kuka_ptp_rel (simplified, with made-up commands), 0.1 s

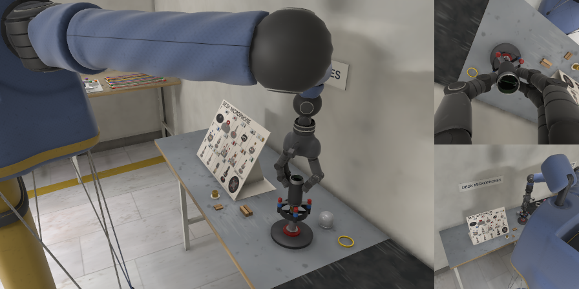R joints 98 69 -115 110 -72 -2 23, 639 -505 209, 0 3 -100, -29 96 3, 35, tips 0 -29 176, 15 29 178, -15 28 178. Torso joints 875. Base. Camera -54 -1106 797, 50 74 -45, 82 -57 -3

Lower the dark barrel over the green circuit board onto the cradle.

PTP_REL {A1 -0.82, A2 0.36, A3 1.02, A4 0.50, A5 -0.06, A6 -1.09, A7 10.03}
GRIP(20.4)
